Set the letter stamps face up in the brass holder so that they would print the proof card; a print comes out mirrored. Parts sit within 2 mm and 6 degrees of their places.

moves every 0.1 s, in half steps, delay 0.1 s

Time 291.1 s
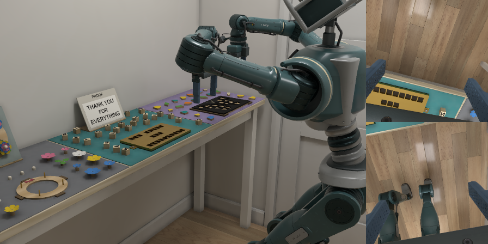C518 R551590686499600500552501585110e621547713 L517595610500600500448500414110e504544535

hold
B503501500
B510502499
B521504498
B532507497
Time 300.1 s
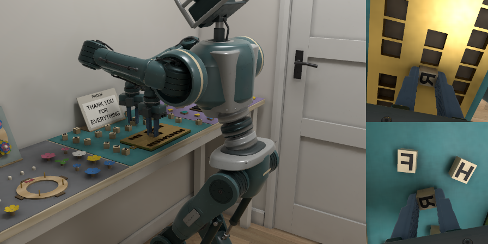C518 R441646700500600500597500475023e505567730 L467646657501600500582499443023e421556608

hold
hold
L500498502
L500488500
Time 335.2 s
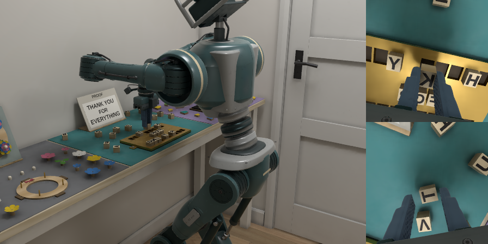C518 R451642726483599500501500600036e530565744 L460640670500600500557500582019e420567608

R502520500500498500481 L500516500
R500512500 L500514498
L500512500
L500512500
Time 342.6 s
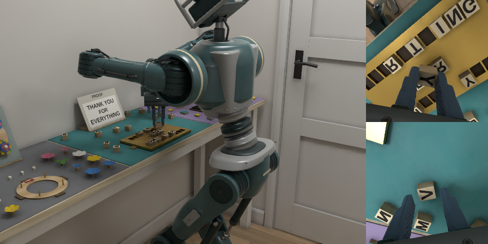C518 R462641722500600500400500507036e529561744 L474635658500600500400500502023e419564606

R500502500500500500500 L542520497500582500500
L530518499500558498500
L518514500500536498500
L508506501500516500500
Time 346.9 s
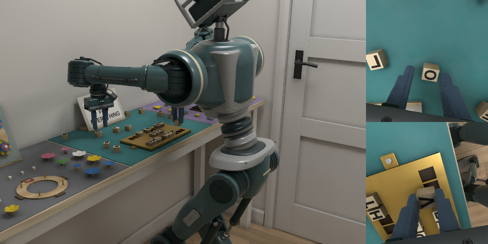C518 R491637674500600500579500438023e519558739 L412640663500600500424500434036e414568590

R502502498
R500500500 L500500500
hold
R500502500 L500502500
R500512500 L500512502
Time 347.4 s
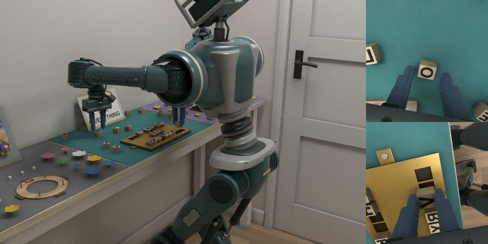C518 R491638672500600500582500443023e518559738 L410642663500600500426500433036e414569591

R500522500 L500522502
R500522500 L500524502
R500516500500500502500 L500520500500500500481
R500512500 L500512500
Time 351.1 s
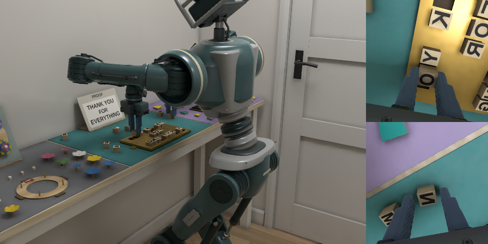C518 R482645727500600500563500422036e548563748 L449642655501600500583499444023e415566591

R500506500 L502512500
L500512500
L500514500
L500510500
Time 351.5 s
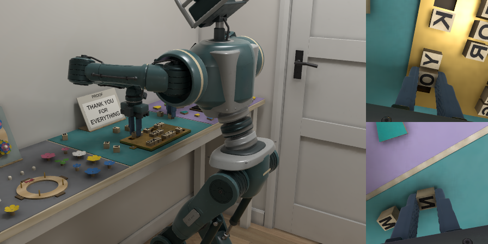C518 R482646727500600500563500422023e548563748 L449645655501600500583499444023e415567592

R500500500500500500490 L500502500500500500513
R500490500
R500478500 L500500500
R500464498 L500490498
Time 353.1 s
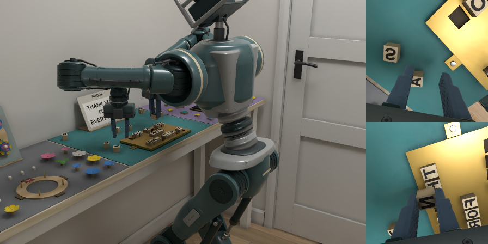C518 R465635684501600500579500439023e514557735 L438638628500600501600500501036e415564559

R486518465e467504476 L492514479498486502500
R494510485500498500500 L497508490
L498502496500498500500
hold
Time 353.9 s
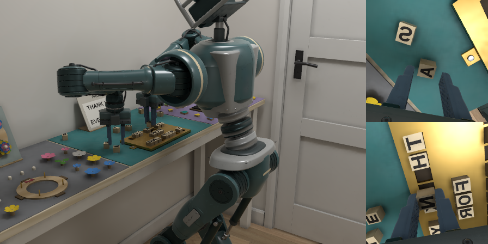C518 R462639675500600500582500443023e506559730 L435642623500600500599500514036e417567553

R500516500 L500520500500502500481
R500514500 L500512500
R500512500500500502500 L500506500500500500500
R500510500
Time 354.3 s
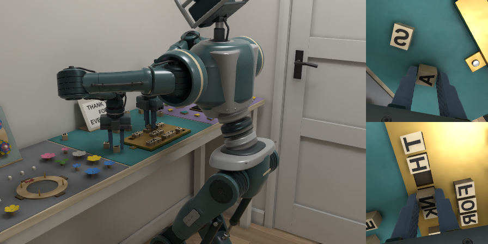C518 R462643675500600500582500443023e505561729 L435647623500600500599500513024e417569554

R500510500
R500508500
R500504500500500500513 L500500500500500500490
L500490500e500488500
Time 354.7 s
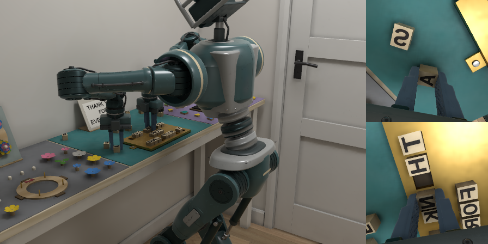C518 R462645675499600500582501443023e505562729 L435647623500600500599500513023e417569554

R500498500 L500478500
R500488500 L500464502
R500478504500498500500 L502456504500502500500
R496466519500490500500 L510458517500506500500
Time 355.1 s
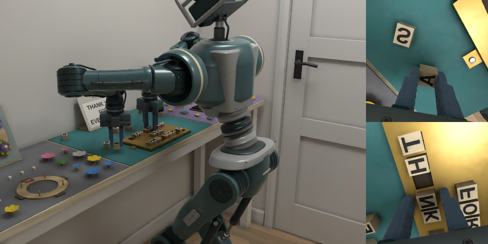C518 R462644675499600500582501443036e505562729 L435642623500600500599500513023e417566553

R492460535498480500500 L518464534500512500500
R483466566498466500500 L531474557500522500500
R480476595500450498500 L541482578500528500500e485482596
R475484616500440498500 L551490593500534500500e489488616
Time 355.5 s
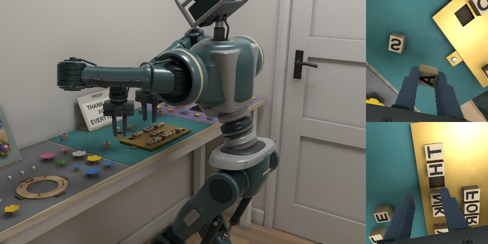C518 R460637683499600500590501456036e511558733 L439635630500600500600500503023e415563561

R472488626500432500500 L556492600500536500500e500490629
R472496630500428500500 L560496604500538500500
R472502630500428500500 L558500604502538500500
R472508628500428500500 L556508602502538500500
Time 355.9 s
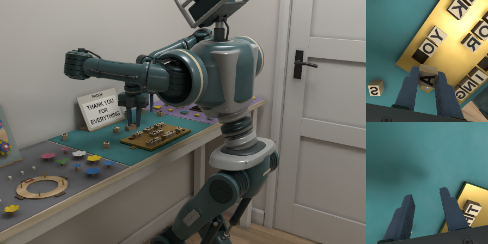C518 R454634709500600500600500503036e520560739 L451633651500600499597500477023e415560588

R472514628500430500500 L556514600500538500500
R475522616502436500500 L550520587500534500500
R477526597502444502500 L538524570502526500500
R484524568502460502500 L525522547502518500500
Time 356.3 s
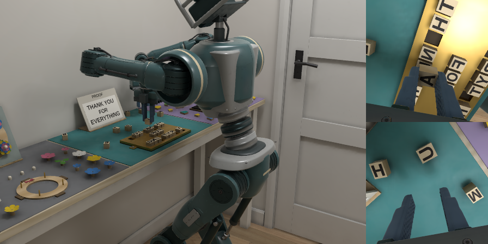C518 R448637736500600499586500551036e521565740 L462636672500600499587500451023e422564612

R489518542502476500500 L515516528502510500500
R494510519502488500500 L506510513
L500504504500502500500
hold
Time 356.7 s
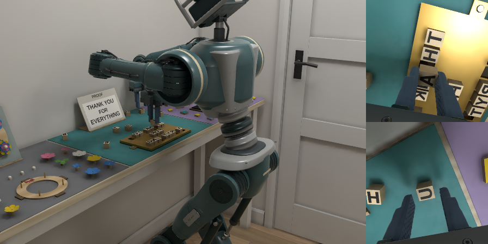C518 R445641747500600500574500567036e518569739 L466639680500600500583500444023e426567619

hold
hold
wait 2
L498500498
hold
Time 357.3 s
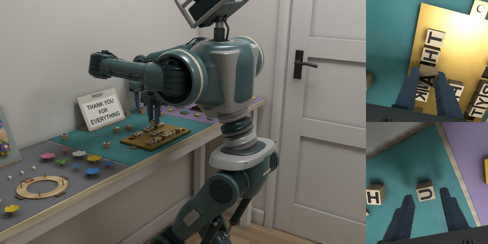C518 R445641747500600500574500567036e518569739 L466639680500600500582500443023e426567619

hold
hold
R498512500 L500508500
R496522500 L502518500502500498500
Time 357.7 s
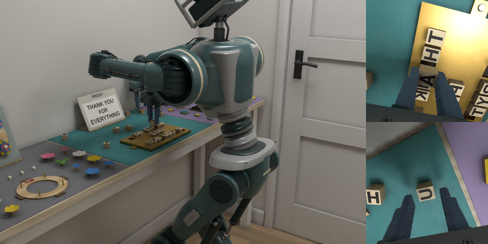C518 R445641747500600500574500567036e518569739 L466639679500600500582500443023e425567618

R498526500 L502520500
R500520500500500500481 L500518500
R500514500 L500514500
R500506500 L500512500
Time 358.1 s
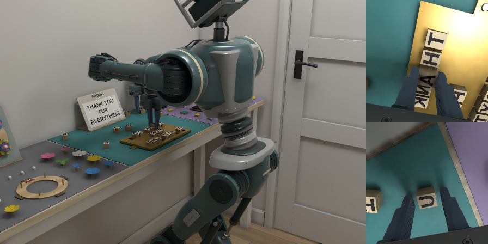C518 R445646747500600500574500567031e517572738 L466643679501600501582500443023e425569618

L500510500
L500510500
L500508500
L500504500500500500513
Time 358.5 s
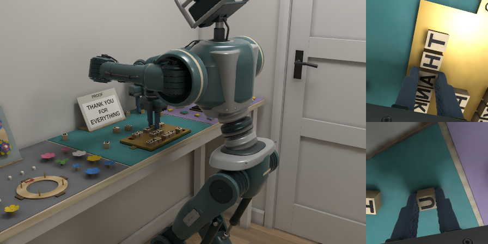C518 R445646747500600500574500567023e517572738 L466646679501600501582500443023e425571618

R500500500500500500490
hold
hold
R500498500 L500498500
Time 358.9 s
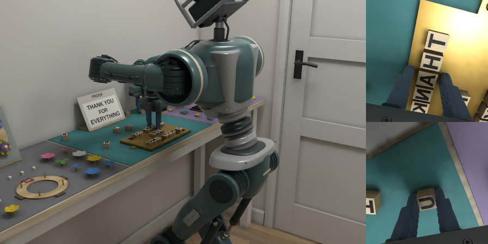C518 R445646747500600500574500567023e517572738 L466646679501600501582500443036e426571619

R500488500 L500488500
R500476500 L498478500500498500500
R500464498 L485466496502488500500
R499456494500502500500e504472502 L469460491504472498500
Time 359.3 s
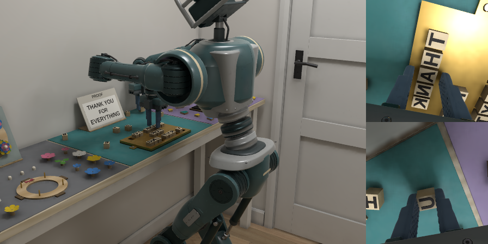C518 R445643747500600500574500567023e517571738 L466643679501600501583500445036e425570618

R499456476500510500500e504468502 L442466486506450497500
R499462454500520500500 L419474481508432497500e469482437
R500474426500530500500 L401482477510418497500e467486425
R499480403500538500500 L388486474512408499500e471490423
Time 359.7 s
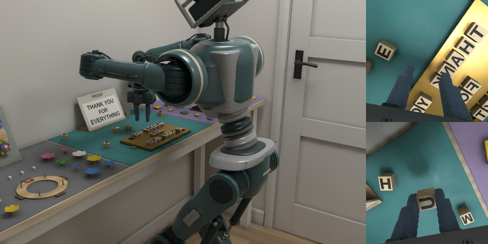C518 R445634740500600501581500559023e518565739 L452636676501600506598500483036e420565608

R499486387500544498500 L384490471512404503500e478490426
R499488381498548500500 L384492473513406505500
R498490377498550500500 L382494471513404507500
R499494379500550500500 L382498469511404509500
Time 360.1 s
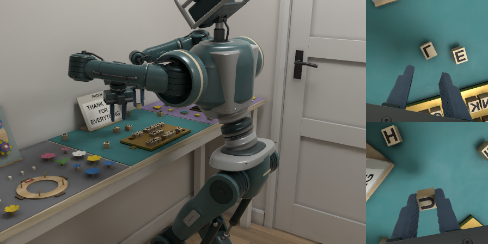C518 R445631715500600500595500530023e516561737 L427634670493599514586499551036e415563592

R498498377500550500500 L382502467509404511500
R499500379500548500500e451484461 L384506467505406511500
R498504377498548500500e446486454 L381510465504404514500
R499508379500550500500 L385514465504406514500
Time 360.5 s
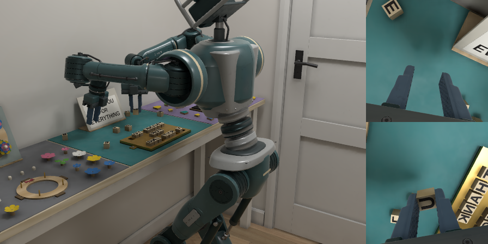C518 R445631689500600501600500494023e507558730 L401634663477597508531500595036e414564585

R498514377500550500500 L396522467501414512500
R497516380500548502500 L412526472499426510500
R498522392500544502500 L439522481497448508500
R500526407498538500500 L464516488499468506500
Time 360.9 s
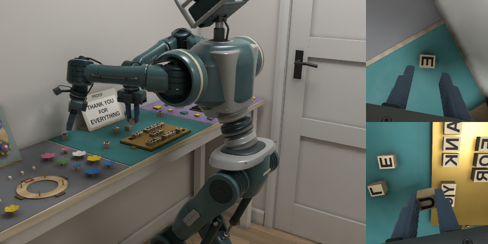C518 R445634663500600501592500460023e494557717 L380639656469595491472500596036e414567589

R499524434498528500500 L485508496500484504500
R498516462500518500500
R500508484
R502502496 L500500500
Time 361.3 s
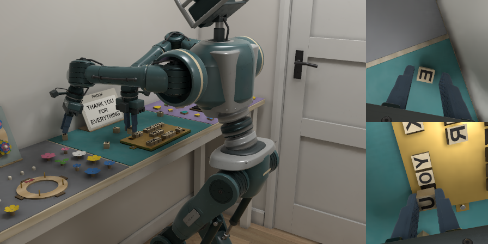C518 R445638650501600500583500444023e488560707 L377641655468594487462499592036e415569592

R500500500
hold
R500502500 L500502500
R502512500 L500512500
R502520500498502502500 L500524500
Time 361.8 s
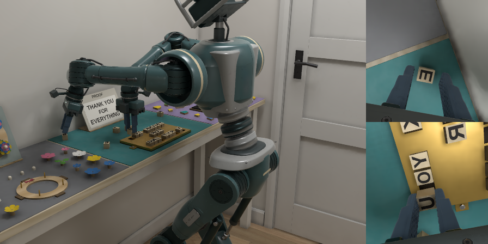C518 R445639650500600500583500444023e487560707 L377641655468594488462499592036e415569592

R500522500 L500526500
R500518502500500500500 L500520500498500500481
R500514500 L500512500
R500510500 L500506502
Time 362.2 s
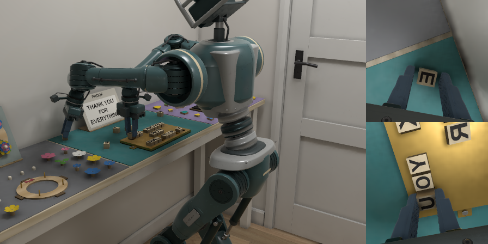C518 R445643650500600500582500443023e487562707 L377646655468594487462500592030e415571593

R500510500
R500510500
R500508500
R500504500500500500513
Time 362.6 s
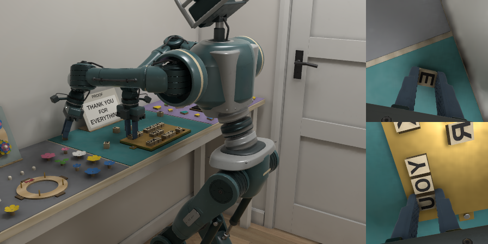C518 R445645650500600500582500443023e487563706 L377646655468594487462500592023e415572593

L500502500502500500490
hold
hold
hold
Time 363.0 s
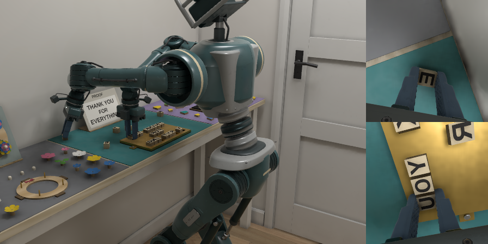C518 R445646650500600500582500443023e487564706 L377646655468594487462500593023e415572593

hold
hold
hold
R500498500
R500488500
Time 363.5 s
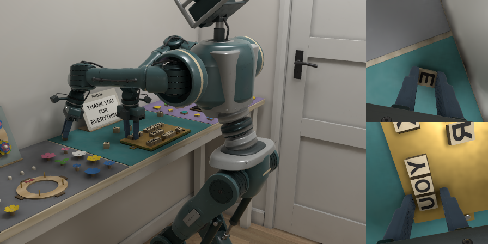C518 R445646650500600500582500443036e487564706 L377646655468594487462500592023e415572593

R500478502500502500500 L500500500
R502468514502514500500 L500490500
R503464528504530498500 L502478500
R508470549505556493500e516470520 L502462500500502500500
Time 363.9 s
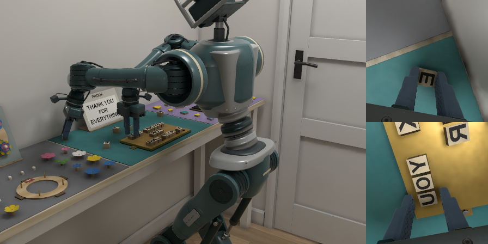C518 R445641651500600500580500440036e488561708 L377646655468594487462500593023e415572593

R514480567507578491500 L506456501498506500500e499470494
R515486583507592487500 L525456503498518500500
R516490589504600485500 L549462507500534498500
R514492591504606485500 L582472513500556498500
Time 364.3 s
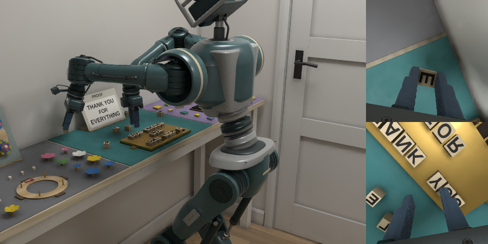C518 R447636665507600502538499407036e492555714 L380637655467594489468500595023e414566591

R512490589502608484500 L609478518500574500500
R508490588496608484500 L629484518500586500500
R504494588494606487500 L635486519500590498500e501480476
R500496587492606487500e551504545 L641492520500592498500
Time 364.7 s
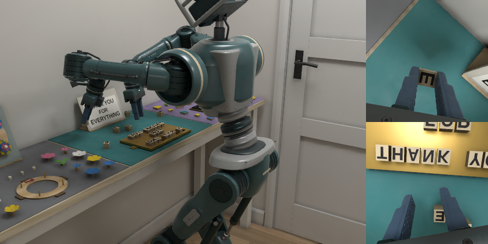C518 R450634684517598492460499408036e501555725 L401631659466594507519500598023e414561582

R494494587489606489500e551500541 L643494518498594498500
R486494586487606493500e553506540 L643496518498594498500
R482500587487608495500 L647502518500594498500
R473504586486606498500 L645506518500592498500
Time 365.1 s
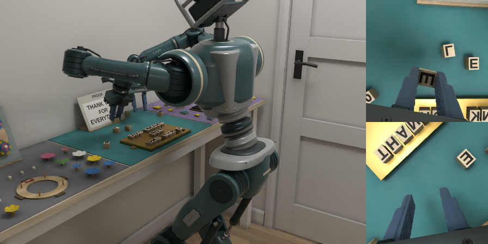C518 R448633703510595471406499465036e512557734 L432630662478594526578500563023e414558582

R464504589486606500500 L649510515500594498500
R455510588486606504500 L646514514500594500500e511506565
R449514582489606507500 L642520512500592500500e517506577
R446520573491596509500 L628526508500582498500e523512578
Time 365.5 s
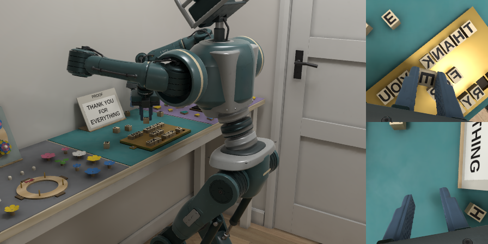C518 R441634722482591463410500543036e521560740 L463632666500594534600501499023e416559593

R446524558493582509500 L609530506500570498500
R458524539495558507500 L577526505500550498500
R472518523498536504500 L549518503500532500500
R487510510500518502500 L522508502500516500500
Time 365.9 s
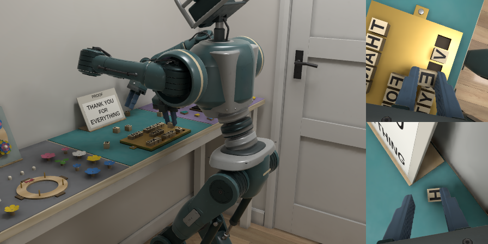C518 R430639735458587475450500587036e522562740 L487637667517594529586500449023e420563608

L506502501
hold
hold
L500512500
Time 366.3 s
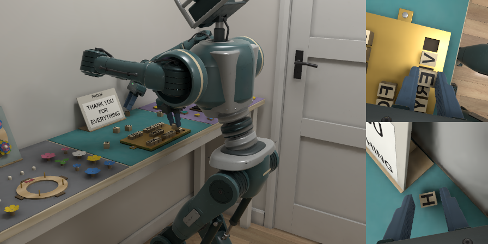C518 R428640736455587479457500590036e521562740 L490638668520594528582500443023e421563610

L500522500500500498500
L500522500
L498516500
L500512500
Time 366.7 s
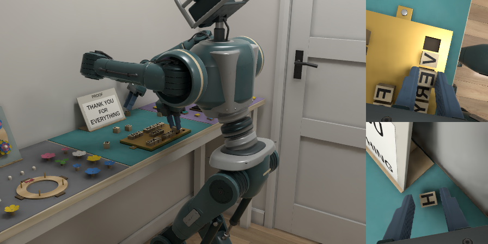C518 R428640736455587479457500590036e521562740 L490642668520594528582499443023e421566610

L500510500
L500512500
L498512500
L500508500
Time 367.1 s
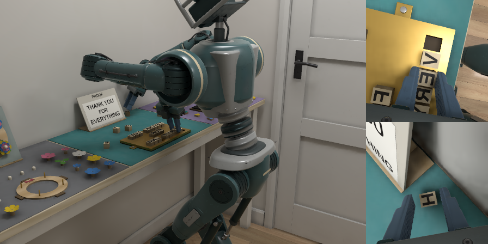C518 R428640736455587479457500590036e521562740 L490644668520594528582499443023e421568610

L500502500500500500513
hold
hold
hold
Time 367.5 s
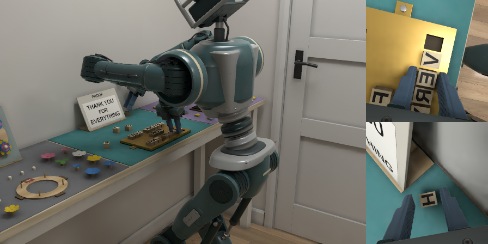C518 R428640736455587479457500590036e521562740 L490645668520594528582499443034e421569610

hold
L500490500
L498478500
L484466504498500502500
